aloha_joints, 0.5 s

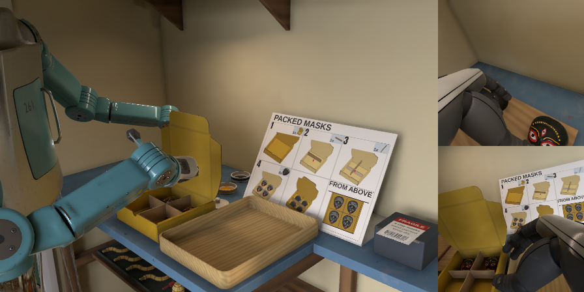R joints 19 25 -32 106 67 -53 26, 403 -6 211, -31 75 -58, 92 38 0, 34, tips 15 22 124, 24 71 125, 6 71 125. L joints 23 43 -22 70 3 -67 118, 503 562 81, 42 3 -91, 8 -100 0, 54, tips 15 0 125, 16 -94 126, 6 -44 74. Torso joints 407. Base. Camera 396 -957 571, 13 95 -29, 99 -14 -3
[0.406, 0.743, -0.390, 1.213, 0.059, -1.165, 2.053, 0.56, 0.015, 0.000, 0.125, 0.016, -0.094, 0.126, 0.006, -0.044, 0.074, 0.337, 0.438, -0.561, 1.854, 1.174, -0.926, 0.456, 0.35, 0.015, 0.022, 0.124, 0.024, 0.071, 0.125, 0.006, 0.071, 0.125, 0.407, 0.000, 0.000, 0.000]

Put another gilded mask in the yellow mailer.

[0.581, 0.566, -0.461, 0.806, -0.062, -0.928, 2.061, 0.57, 0.016, 0.000, 0.125, 0.016, -0.095, 0.126, 0.006, -0.044, 0.074, 0.337, 0.438, -0.560, 1.853, 1.177, -0.925, 0.454, 0.35, 0.015, 0.023, 0.124, 0.024, 0.071, 0.125, 0.006, 0.071, 0.125, 0.407, 0.000, 0.000, 0.000]
